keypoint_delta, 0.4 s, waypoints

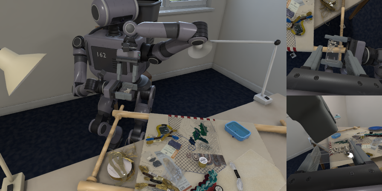R -53 451 709, 96 0 -27, -27 1 -96, 75. L -74 384 716, -10 94 -33, -96 -1 27, 60. Camera 628, 0 55 83, 100 0 0

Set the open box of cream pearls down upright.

R500500500498500490503500509 L500530498504501500496501503
